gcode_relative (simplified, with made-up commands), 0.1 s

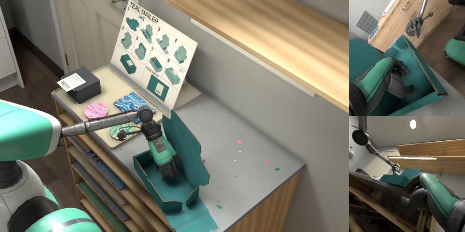R 358 -152 775, 63 75 -23, 16 17 97, 16, tips 15 31 124, 21 62 126, 4 63 126, -12 64 122, -28 65 109. L 521 51 838, 9 -3 -100, 21 98 -1, 37, tips 15 -20 124, 21 -72 125, 4 -73 125, -13 -73 121, -27 -75 109. Base. Camera -103 -717 2083, 47 53 -70, 75 -66 1

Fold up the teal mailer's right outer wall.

T1 G91 G1 X0.7 Y-0.3 Z-0.3 A-0.2 B-0.4 C-0.4 S16.5
T2 G91 G1 X0.0 Y0.0 Z0.0 A0.0 B0.0 C0.0 S24.1
T2 M100 (thumb) 0.0 -6.0 -1.0
T2 M100 (index) 0.0 4.0 0.0
T2 M100 (middle) 0.0 2.0 0.0
